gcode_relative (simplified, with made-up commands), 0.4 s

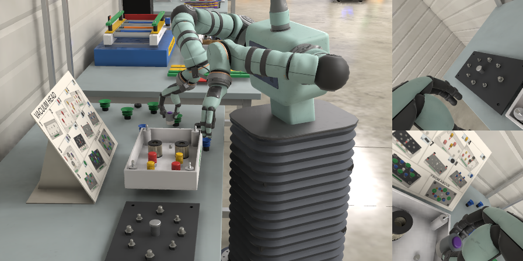R 474 73 156, -1 -1 -100, 59 -81 1, 22, tips 13 23 104, 20 57 105, 5 57 105. L 470 380 219, 0 0 -100, -58 -82 0, 53, tips 13 -6 105, 20 -72 105, 6 -72 106. Base. Camera 1005 1622 750, -35 -86 -37, -93 37 0

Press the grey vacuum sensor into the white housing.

T1 G91 G1 X1.2 Y8.0 Z-25.5 A0.0 B0.1 C2.7 S6.8
T1 M100 (thumb) 0.1 5.2 -2.1
T1 M100 (index) -0.3 -2.7 -1.0
T1 M100 (middle) 0.0 -1.6 -0.6
T2 G91 G1 X0.1 Y-0.3 Z0.1 A0.0 B0.0 C0.0 S53.3
